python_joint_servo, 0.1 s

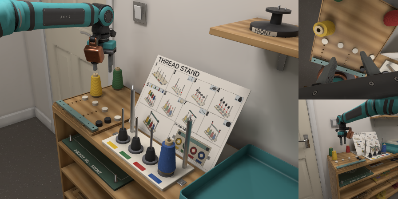R joints 7 4 92 -1 83 155, 700 -77 183, 0 -1 -100, 32 -95 1, 57. Camera -221 -841 648, 77 44 -46, 52 -86 4
arm.servo_j([0.115, 0.077, 1.613, -0.013, 1.449, 2.704])
arm.gripper.move(0.057)

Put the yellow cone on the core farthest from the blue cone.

arm.servo_j([0.028, 0.131, 1.582, -0.002, 1.425, 2.773])
